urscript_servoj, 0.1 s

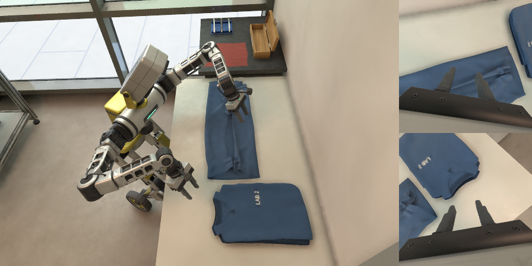R joints 125 58 -105 109 -90 80 52, 492 -258 945, 49 -1 -87, -2 -100 0, 46. L joints 126 45 -107 101 -87 76 53, 523 202 955, 48 -1 -88, -2 -100 0, 46. Torso joints 226. Base. Camera 815 -654 1959, -34 52 -78, 87 48 -6
servoj([2.1902, 1.0046, -1.8341, 1.8999, -1.5726, 1.3970, 0.9021]) # right
rq_move(148) # right
servoj([2.2004, 0.7917, -1.8747, 1.7570, -1.5148, 1.3342, 0.9267]) # left
rq_move(147) # left
set_torso([0.226])
set_base([0.000, 0.000, 0.0000])

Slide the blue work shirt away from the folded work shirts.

servoj([2.1901, 1.0000, -1.8339, 1.8987, -1.5726, 1.3981, 0.9049]) # right
servoj([2.2008, 0.7951, -1.8746, 1.7591, -1.5156, 1.3331, 0.9263]) # left
set_base([-0.001, 0.000, -0.0341])
